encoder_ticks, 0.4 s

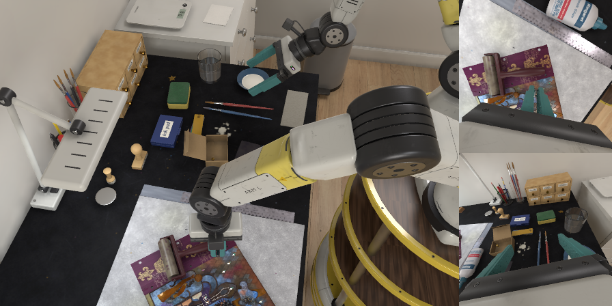R joints 31 29 12 137 -26 -36 -10, 608 -231 154, 77 16 -62, 20 -98 0, 110. L joints 22 44 13 98 -28 41 -70, 614 281 67, 0 0 -100, -98 -21 0, 9. Camera 508 679 993, 11 -59 -80, -98 -18 -1
2398,2377,2187,3610,1754,1644,1931,110,2301,2546,2192,3159,1733,2509,1257,9

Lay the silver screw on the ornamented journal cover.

2398,2377,2186,3610,1754,1644,1931,110,2310,2586,2175,3153,1717,2470,1255,8
